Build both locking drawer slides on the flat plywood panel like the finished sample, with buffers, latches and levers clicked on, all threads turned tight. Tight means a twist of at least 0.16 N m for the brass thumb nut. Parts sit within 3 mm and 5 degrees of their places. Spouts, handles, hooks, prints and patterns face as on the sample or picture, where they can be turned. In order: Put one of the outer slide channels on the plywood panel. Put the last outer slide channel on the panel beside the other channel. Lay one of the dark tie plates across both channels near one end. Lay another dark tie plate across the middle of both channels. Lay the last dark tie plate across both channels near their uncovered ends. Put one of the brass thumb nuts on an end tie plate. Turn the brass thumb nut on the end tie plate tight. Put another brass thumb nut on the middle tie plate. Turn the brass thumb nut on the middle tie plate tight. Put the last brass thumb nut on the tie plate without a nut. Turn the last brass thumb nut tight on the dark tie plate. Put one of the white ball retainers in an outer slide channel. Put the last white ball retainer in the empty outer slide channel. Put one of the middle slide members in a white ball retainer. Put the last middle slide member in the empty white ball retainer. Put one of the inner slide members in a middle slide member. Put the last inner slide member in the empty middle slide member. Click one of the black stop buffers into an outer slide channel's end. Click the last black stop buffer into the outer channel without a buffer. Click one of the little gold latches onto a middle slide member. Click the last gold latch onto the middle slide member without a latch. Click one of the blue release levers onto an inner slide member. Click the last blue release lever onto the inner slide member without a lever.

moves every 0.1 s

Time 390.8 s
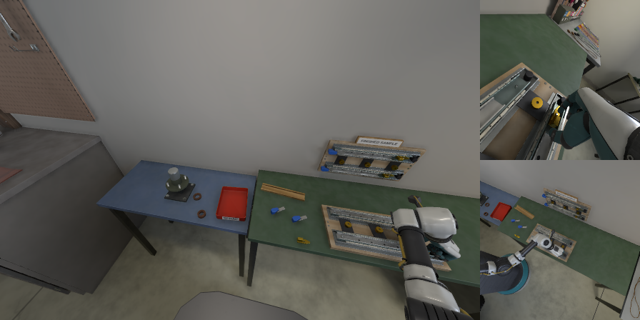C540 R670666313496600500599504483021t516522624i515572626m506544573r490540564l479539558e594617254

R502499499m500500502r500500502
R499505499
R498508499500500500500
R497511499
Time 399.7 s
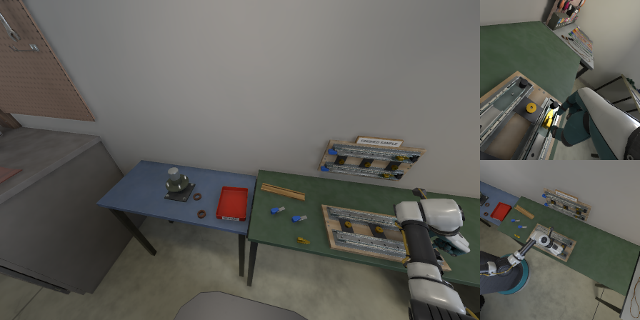C540 R669656313499600499598501481012t515528624i515566625m507543572r490540564l478540557e595617253

Rm500500502r500500502l501500502
B500502500
B499508500
Rl500500501 B499518500
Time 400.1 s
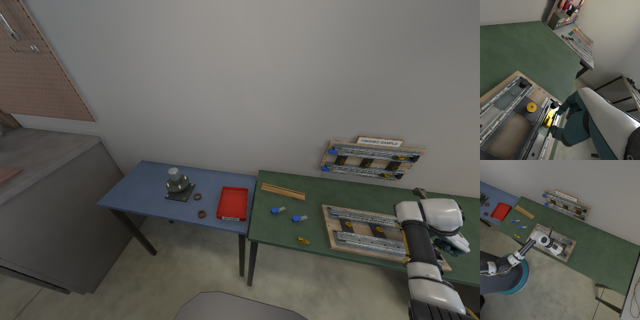C540 R669657313499600499598501481012t515528624i515566625m507543574r490540566l479540559e594617254

B498528500
Rl500499501 B498537500
B497544501
B497550501
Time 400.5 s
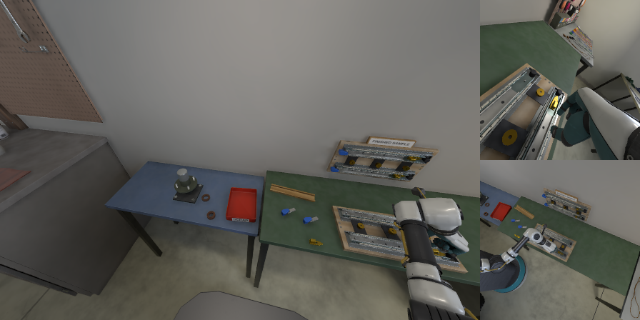C540 R668656313499600499598501481012t515528624i515566625m507543574r490540566l478539560e594617253

B496556501
B496561500
B496565500
B496566501
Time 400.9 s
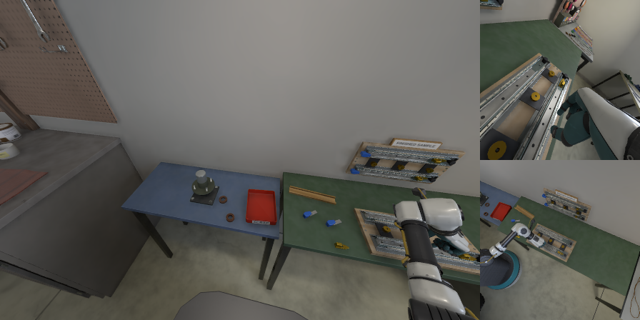C540 R668656313499600499598501481012t515528624i515566625m507543574r490540566l478539560e594617254

B495566501
B495566501
B496564501
B496561501
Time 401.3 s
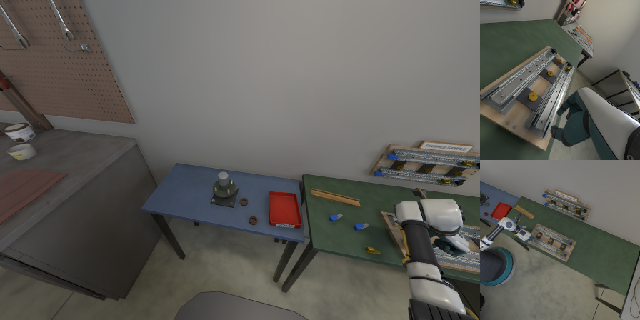C540 R669656313499600499598501481012t515528624i515566625m507543574r490540566l478539560e596617254

B496556500
B497549500
B497542501
B498534501
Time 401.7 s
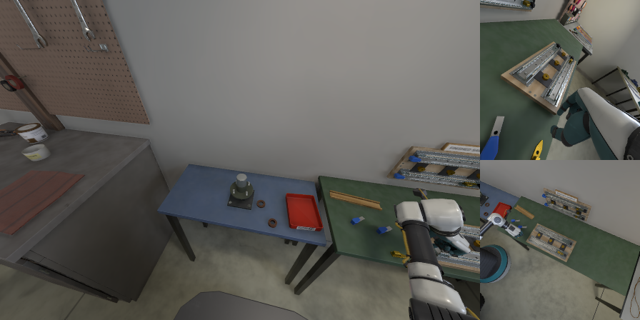C540 R670656313499600499598500481012t515528624i515566625m507543574r490540566l478539560e595616254

B498525500
B499516500
B499508500
hold
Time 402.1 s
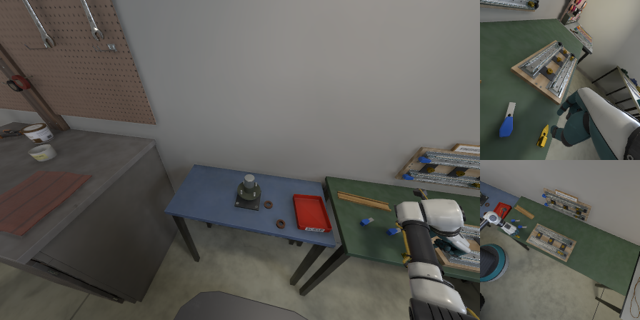C540 R670656313499600499598501481012t515528624i515566625m507543574r490540566l478539560e597616253

hold
hold
hold
hold
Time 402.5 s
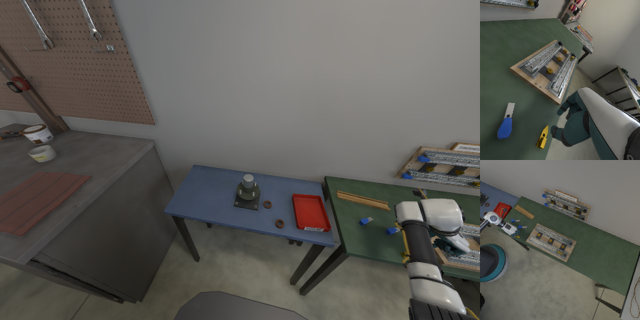C540 R669657313499600499598501481012t515528624i515566625m507543574r490540566l478539560e595617254

R491498498t500497500i500502500
R485502496
R478511494501500499500
R476519493
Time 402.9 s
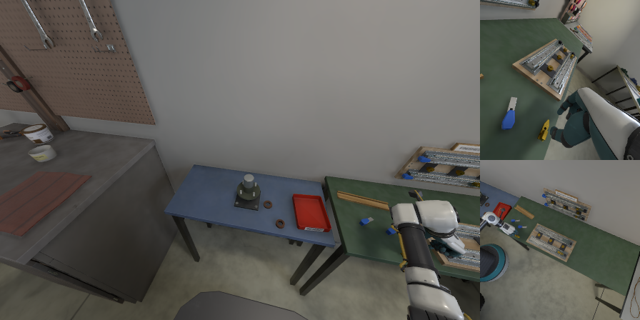C540 R665658312500600500598500481016t515525624i515568625m507543574r490540566l478539560e594619250

R481526495
R489526497
R496524499
R498519500
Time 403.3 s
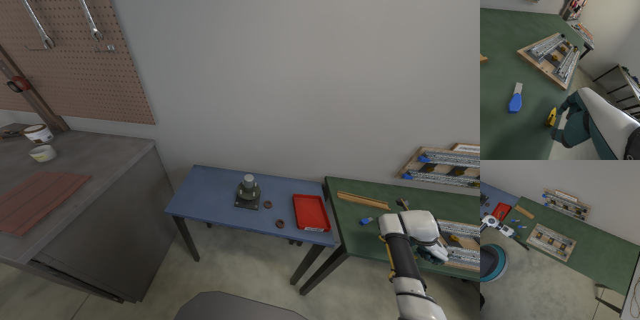C540 R660669310500600500598500481016t515525624i515568625m507543574r490540566l478539560e590624248

R499512500
R499506500
hold
hold
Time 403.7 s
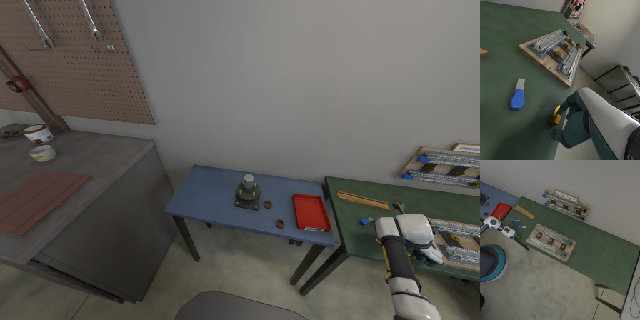C540 R660673311500600500598500481016t515525624i515568625m507543574r490540566l478539560e588624248

hold
R499498499t500505500i500496500
R500499499
Rt500505500
Rt500504500i500496500
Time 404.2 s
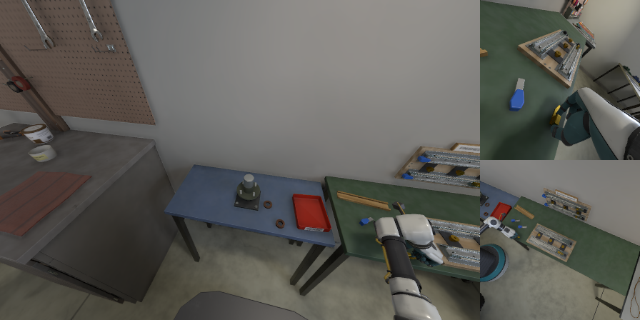C540 R660673311500600500598500481010t515529624i515565625m507543574r490540566l478539560e589624248

R499498500t500504500i500496500
Rt500504500i500496500
Rt501510497i502491497m500500499r500500499l501500499
Rt502521492i504480492m500500497r500500497l501500497
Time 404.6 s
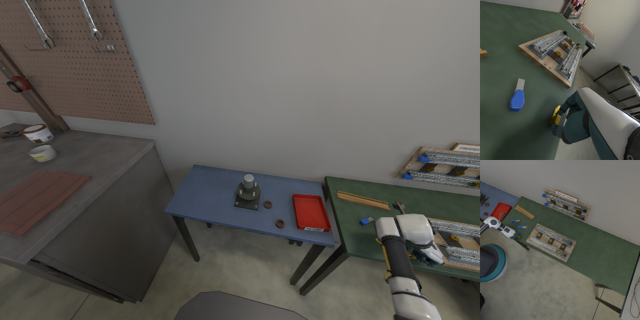C540 R660673311500600500598500481007t515531625i515563626m507543574r490540566l478539560e589624248

Rt503529487i505471487
Ri504472487m500500497r500500497
Rt503529488i504471487m500500497r500500497l501501497
R498497499t504528488m500500497
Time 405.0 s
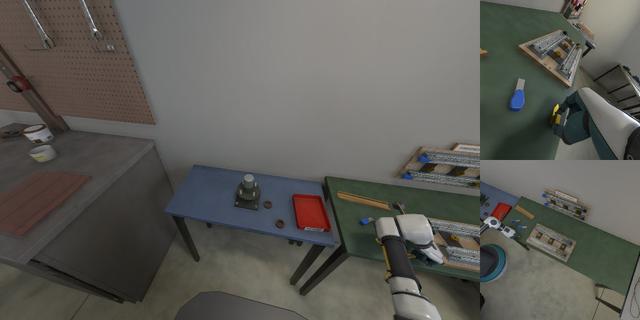C540 R660673311500600500598500481005t514533624i517562625m507543569r490540562l479539556e589624248

R498490499m500500497r500500497
R498481499m500500497r500500497l500500498
R499467500
R500460500500502500500t505529488i505472487m500500497r500501497l500500498
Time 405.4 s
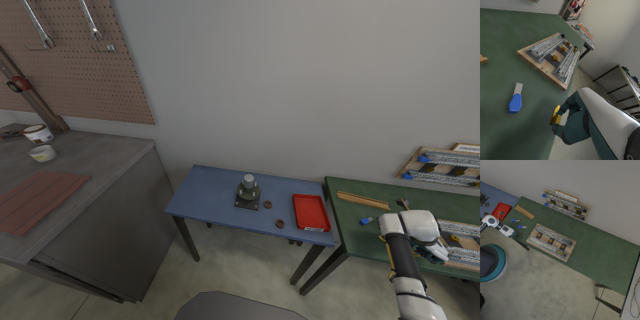C540 R660665311500600500598500481005t514533624i516562625m507543566r490540559l479540553e590624247

R507462501500508500500
R512473501500513500500
R514484502500513500500m500501498r500501499l500501499
R511493502500511500500
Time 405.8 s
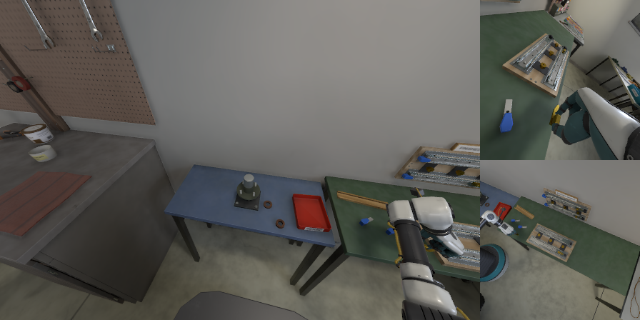C540 R665656311500600500594500467005t514533624i517562625m507544563r490541557l479540552e593619253

hold
Rt506528488r499501499l500501499
hold
hold
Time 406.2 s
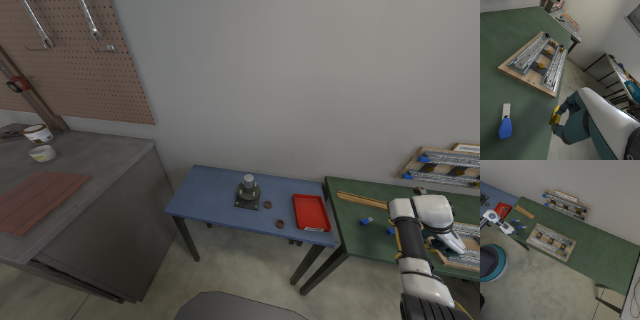C540 R665656311500600500593500463005t516533624i517562625m507545563r490542556l478541551e593617256

B500499500
B500496501
B500491502
R500498499 B500486503
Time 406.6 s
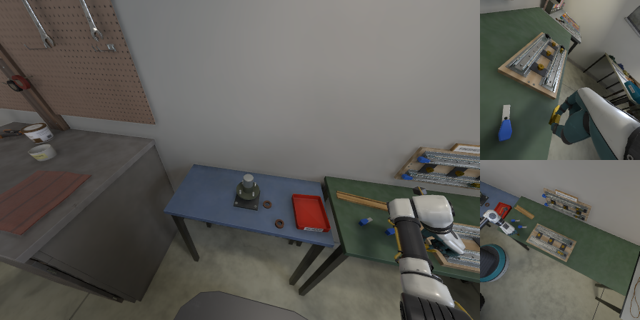C540 R666656311500600500593500463005t516533624i517562625m507545563r490542556l478542551e594617256

B500481503
B500476504
B501472505
B501469506
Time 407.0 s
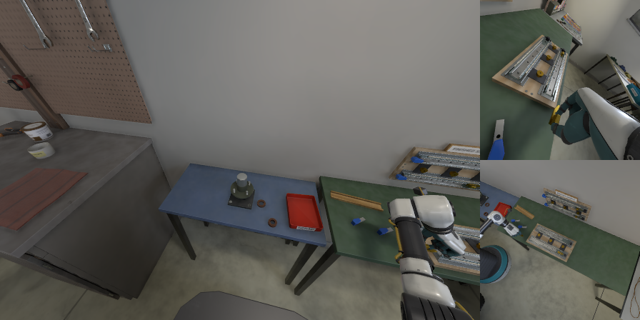C540 R666656312500600500593500463005t516533624i517562625m507545563r490542556l478542551e592617256

B501465507
B500461508
B500458508
B501455509
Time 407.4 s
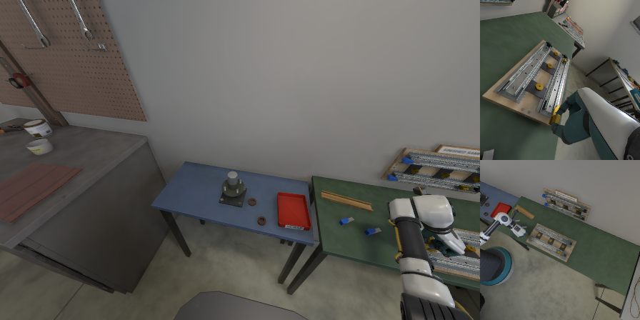C540 R666656311500600500593500463005t516533624i517562625m507545563r490542556l478542551e591617256

B501453509
B501451510
B501449510
B501447510
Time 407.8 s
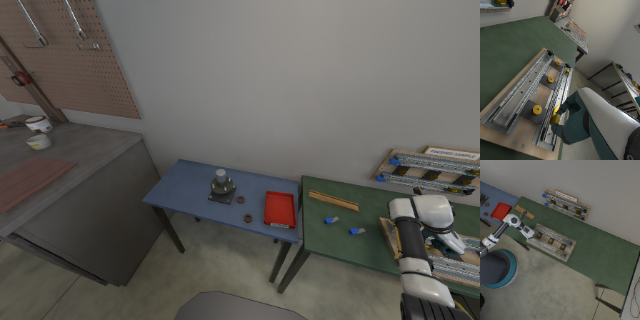C540 R666656312500600500593500463005t516533624i517562625m507545563r490542556l478542551e593617256

B501447510
B501447510
B501446510
B501448510
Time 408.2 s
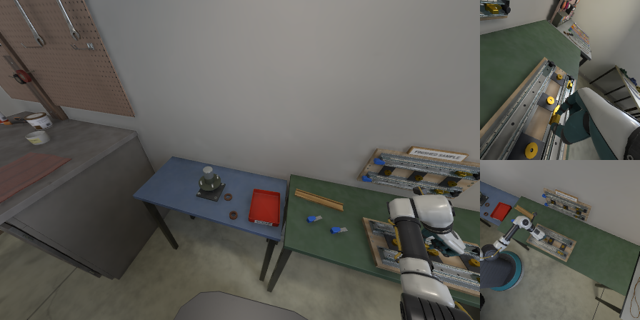C540 R665656312500600500593500463005t516533624i517562625m507545563r490542556l478542551e590617256

B501449510
B501451510
B501452510
B500454509
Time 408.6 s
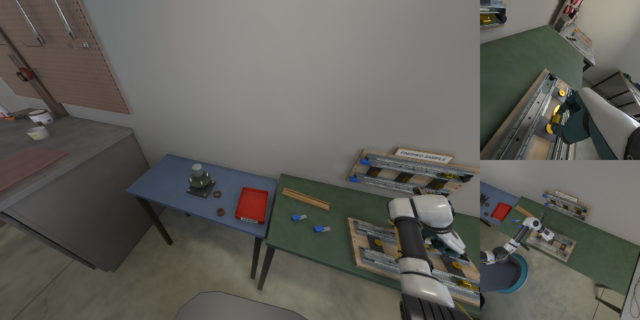C540 R665656312500600500593500464005t516533624i517562625m507545563r490542556l478542551e590617256

B500457508
B501460508
B501463507
B500467506
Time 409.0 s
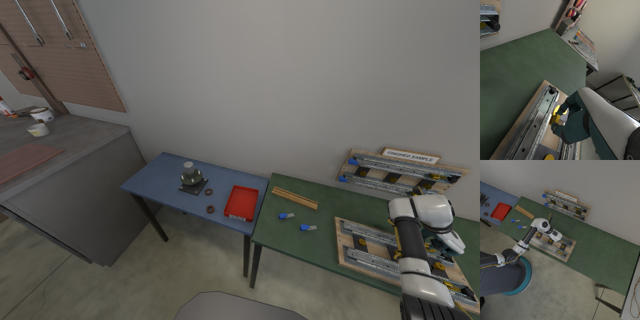C540 R665656312500600500593500463005t516533624i517562625m507545563r490542556l478542551e592617256

B500471506
B500476505
B500480504
B500485503
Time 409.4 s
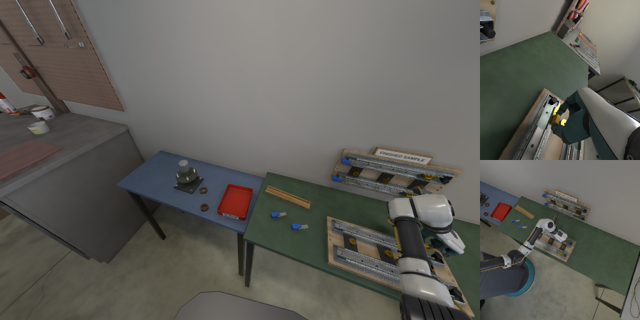C540 R665656312500600500593500463005t516533624i517562625m507545563r490542556l478542551e591617256

R499498499 B501490502
B501494501
hold
hold
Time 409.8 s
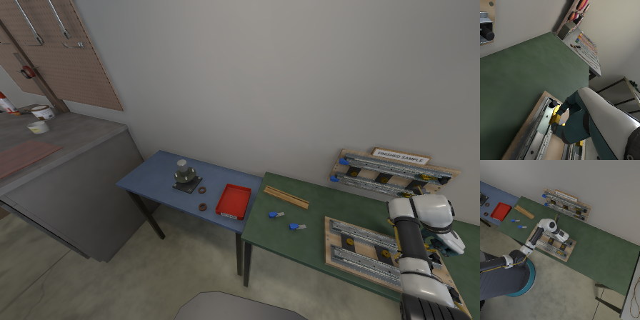C540 R665656312500600500593500464005t516533624i517562625m507545563r490542556l478542551e592617256

hold
hold
hold
hold
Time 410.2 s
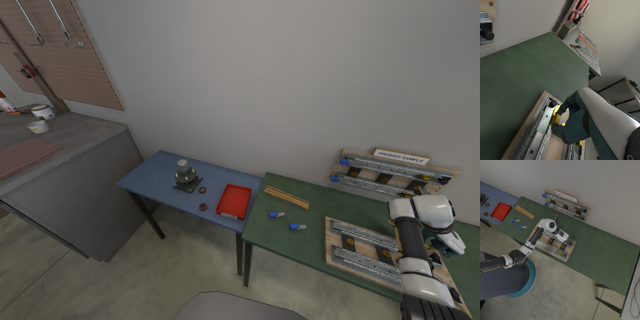C540 R666656311500600500593500463005t516533624i517562625m507545563r490542556l478542551e593617256

hold
hold
R500503501500501500500
R502508502
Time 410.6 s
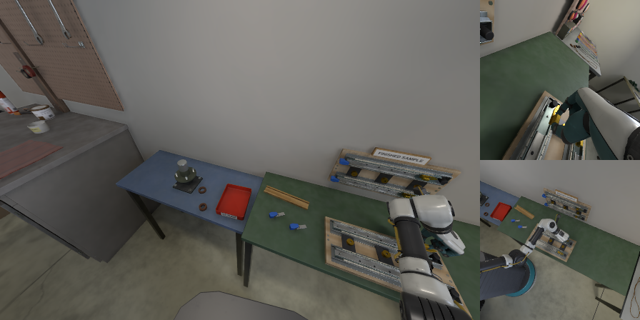C540 R666657312500600500593500463005t516533624i517562625m507545563r490542556l478542551e593617256

R501513502
R500514500
R499511499
R499506499
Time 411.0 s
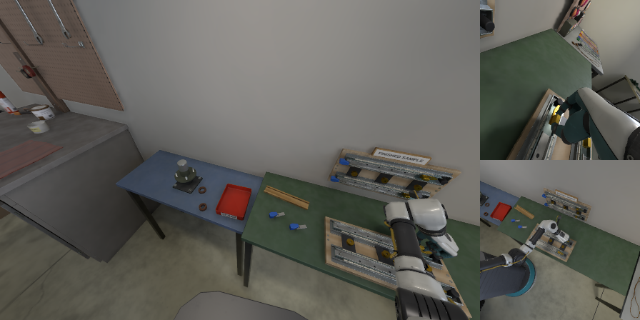C540 R667662312500600500593500463005t516533624i517562625m507545563r490542556l478542551e592617258

hold
R498499499
hold
hold
R499499499500501500500
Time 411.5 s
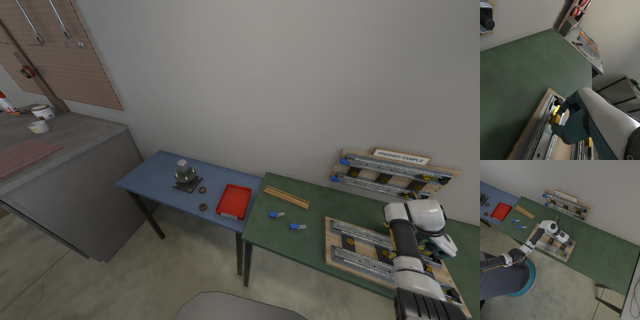C540 R666663312500600500593500463005t516533624i517562625m507545563r490542556l478542551e591617258

R498499499500502500500
R498500499
R498502499
R499504499
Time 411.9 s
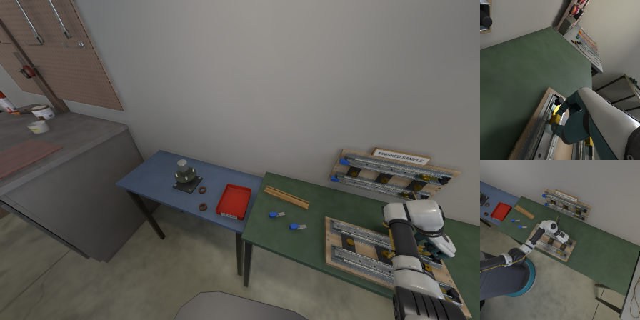C540 R666664312500600500592500461005t516533624i517562625m507545563r490542556l478542551e591617259

R499504500
R499502500
R498501499
R498500499
